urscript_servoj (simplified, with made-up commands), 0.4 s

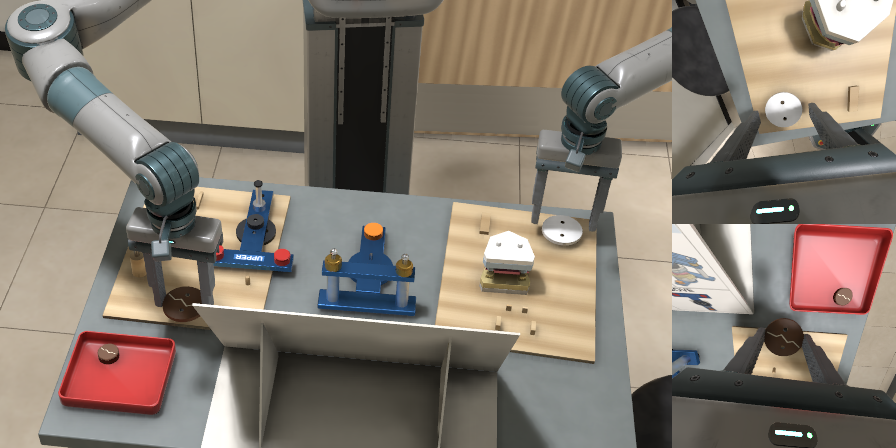R joints 80 49 -86 88 -96 85 -124, 653 -352 71, -1 1 -100, -29 -96 -1, 64. L joints 85 56 -103 123 -102 77 -126, 492 280 48, 0 0 -100, -26 -97 0, 84. Torso joints 750. Base. Camera 1819 -236 1342, -72 7 -69, 8 100 1
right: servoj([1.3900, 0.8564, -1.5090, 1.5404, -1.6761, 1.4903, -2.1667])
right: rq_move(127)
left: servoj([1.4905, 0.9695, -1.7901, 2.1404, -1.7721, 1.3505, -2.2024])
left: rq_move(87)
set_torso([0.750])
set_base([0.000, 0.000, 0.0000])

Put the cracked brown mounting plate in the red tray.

right: servoj([1.3977, 0.7560, -1.4947, 1.0938, -1.6634, 1.4673, -2.4804])
right: rq_move(146)
set_base([0.000, 0.000, 0.0003])
